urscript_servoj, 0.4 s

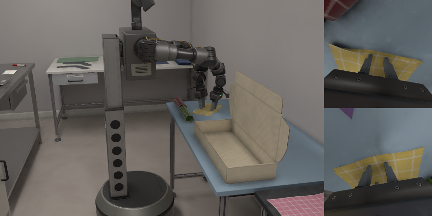R joints 83 -6 -126 54 -52 25 22, 562 -11 17, -14 14 -98, -70 -72 0, 35. L joints 76 10 -106 88 -63 -18 122, 502 48 15, 11 -11 -99, 69 72 0, 33. Torso joints 789. Base. Camera -221 -1989 776, 20 92 -34, 98 -21 -1
servoj([1.4538, -0.1125, -2.2018, 0.9391, -0.9056, 0.4370, 0.3922]) # right
rq_move(174) # right
servoj([1.3337, 0.1710, -1.8577, 1.5406, -1.1032, -0.3110, 2.1345]) # left
rq_move(180) # left
set_torso([0.789])
set_base([0.000, 0.000, 0.0000])

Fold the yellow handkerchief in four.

servoj([1.4446, -0.1186, -2.2082, 0.9219, -0.9019, 0.4419, 0.3868]) # right
rq_move(184) # right
servoj([1.3304, 0.1703, -1.8595, 1.5347, -1.0991, -0.3107, 2.1297]) # left
set_base([0.000, 0.000, -0.0004])
